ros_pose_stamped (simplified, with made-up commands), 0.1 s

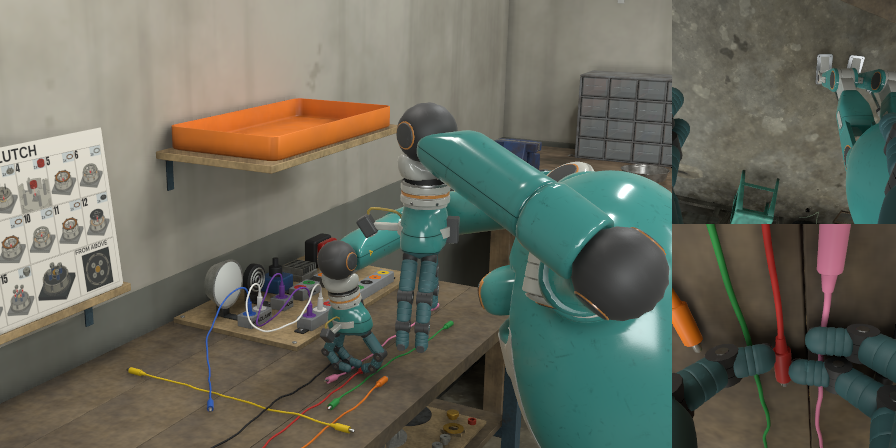R 429 -149 4, -16 -13 -98, 94 -33 -11, 12, tips 0 -14 130, 12 20 129, -12 10 131. L 232 370 325, 0 0 -100, 0 -100 0, 126, tips 0 75 145, 12 -74 147, -12 -74 147. Base. Camera 58 1482 752, 24 -93 -26, -97 -25 0
right_pose: {position: {x: 0.4295, y: -0.1491, z: 0.0042}, orientation: {x: 0.807, y: 0.581, z: -0.105, w: 0.006}}
right_gripper: {position: 0.0121}
right_thumb: {thumb_x: 0.0000, thumb_y: -0.0139, thumb_z: 0.1298}
right_index: {index_x: 0.0115, index_y: 0.0204, index_z: 0.1285}
right_middle: {middle_x: -0.0115, middle_y: 0.0102, middle_z: 0.1306}
left_pose: {position: {x: 0.2323, y: 0.3705, z: 0.3250}, orientation: {x: 1.000, y: -0.001, z: 0.000, w: 0.000}}
left_gripper: {position: 0.1261}
left_thumb: {thumb_x: 0.0000, thumb_y: 0.0751, thumb_z: 0.1454}
left_index: {index_x: 0.0115, index_y: -0.0740, index_z: 0.1466}
left_middle: {middle_x: -0.0115, middle_y: -0.0740, middle_z: 0.1466}
base: {forward: 0.0000, left: 0.0000, turn_left: 0.000}

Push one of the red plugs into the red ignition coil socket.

right_pose: {position: {x: 0.4283, y: -0.1484, z: 0.0017}, orientation: {x: 0.806, y: 0.582, z: -0.109, w: 0.004}}
right_gripper: {position: 0.0110}
right_thumb: {thumb_x: 0.0000, thumb_y: -0.0149, thumb_z: 0.1298}
right_index: {index_x: 0.0115, index_y: 0.0216, index_z: 0.1302}
right_middle: {middle_x: -0.0115, middle_y: 0.0052, middle_z: 0.1306}
left_pose: {position: {x: 0.2326, y: 0.3703, z: 0.3252}, orientation: {x: 1.000, y: 0.000, z: 0.000, w: 0.000}}
base: {forward: 0.0000, left: -0.0001, turn_left: 0.000}
